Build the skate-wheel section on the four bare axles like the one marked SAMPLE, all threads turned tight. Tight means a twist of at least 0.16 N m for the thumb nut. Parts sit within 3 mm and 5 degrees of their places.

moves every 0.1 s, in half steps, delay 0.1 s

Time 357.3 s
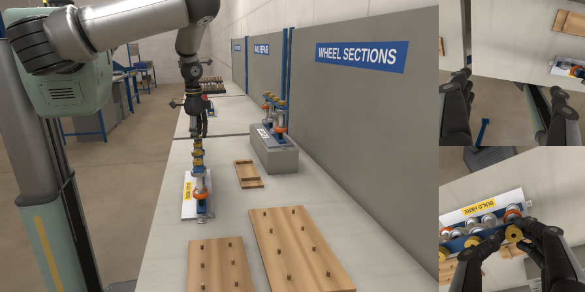C521 R477580488500600500538500593024t500482644i523512645m500523647r477514645e490478421 L470547557500600500517500401126t500576645i523426647m500426647r477426647e408457593

R501498498502566501500
R501498498500524500500t500505499m500491498r500502501e498494504
hold
Ri500501500m500490497
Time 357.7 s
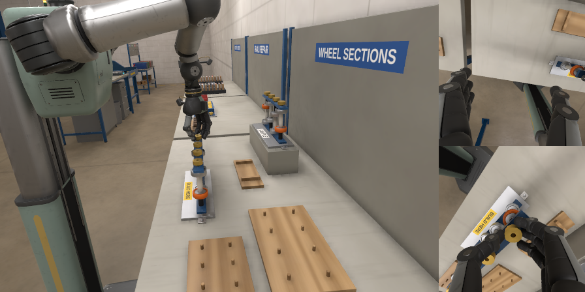C521 R477580488500600500564500577024t500480645i523513645m500522647r477515645e490477422 L470547557500600500517500401126t500576645i523426647m500426647r477426647e408457593

Rt500504498m500493498
R500500496500498500500t500502499m500498499
R500500496500496500500t500500499m500501500
Rt500499500m500501500
R499498497500492500500i500501500m500501500r500501500
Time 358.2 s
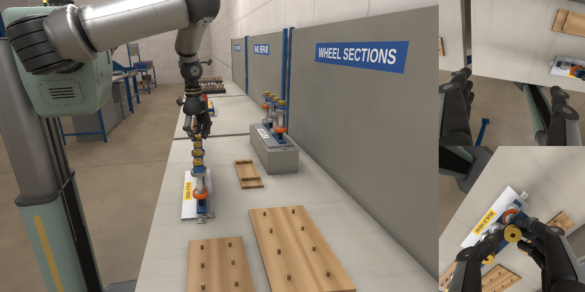C521 R477580488500600500563500578026t500479645i523514645m500523647r477515646e490477422 L470547557500600500517500401126t500576645i523426647m500426647r477426647e408457593

R499498497500464500500t500499500i500502500m500501500r500502500
R499498497500432500500t500497500i500504500m500503500r500504500e493482506
R497498497500406500500t500493500i500509501m500506500r500508501
R499498497500392500500t500494500i500509501m500504500r500508501e490472509
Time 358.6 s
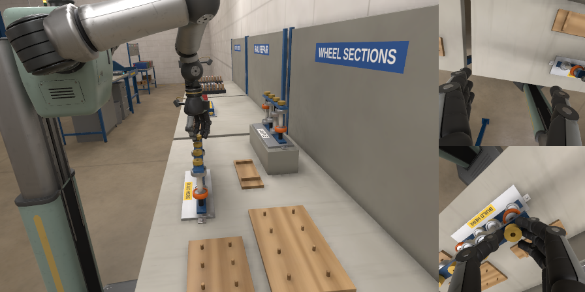C521 R477580488500600500532500595030t500477645i523516645m500525647r477518646e489474423 L470547557500600500517500401126t500576645i523426647m500426647r477426647e408457593

R499498497500386500500i500508501m500501499
R498498499500384500500m500498499r500504500
R500500500500384500500r500502500e485470515
R501500498500384500500
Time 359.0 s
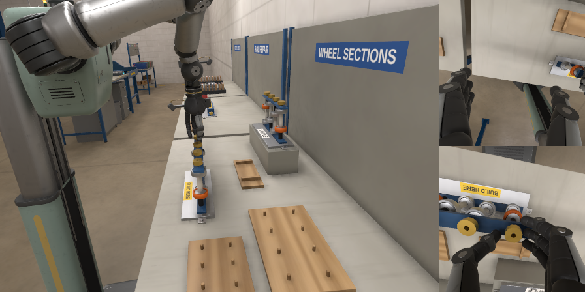C521 R477580488500600500448500585037t500472645i523525646m500527647r477525646e486467425 L470547557500600500517500401126t500576645i523426647m500426647r477426647e408457593

R499498497498384499500
R496498498498384499500e482470518
R498498499500386500500
R498498499500386500500e480472518
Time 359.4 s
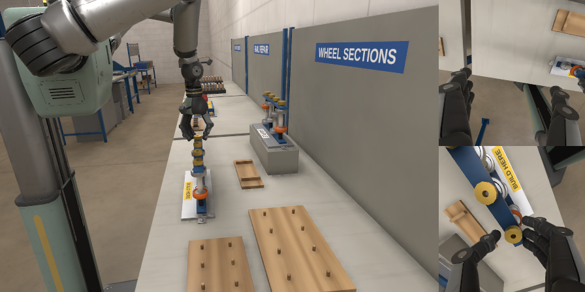C521 R478580488500600500401500515037t500472645i523525646m500526647r477526646e482461428 L470547557500600500517500401126t500576645i523426647m500426647r477426647e408457593

R498498499500382500500
R498498499500382500500e476472521
R496498498500384500500
R496498498500384500500
